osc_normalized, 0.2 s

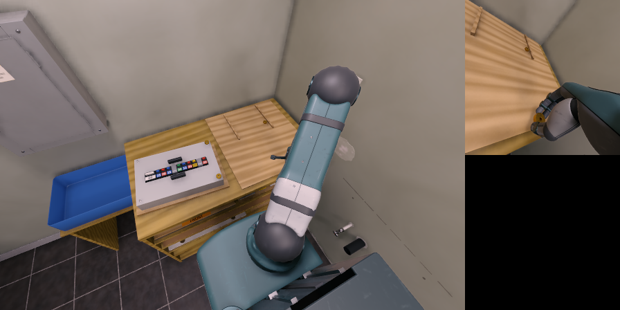R 377 -335 74, -1 -1 -100, 68 -73 0, 18, tips 15 31 124, 21 63 125, 4 64 125. Base. Head -24 54. Camera 7 142 870, 54 -24 -81, -41 -91 0

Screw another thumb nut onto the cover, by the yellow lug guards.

[0.093, 0.205, 0.171, -0.001, 0.000, 0.113, 0.96, 0.000, 0.000, 0.000, 0.000, 0.000, 0.000, 0.000, 0.000, 0.000, 0.000, 0.000, 0.000, 0.000, 0.000]
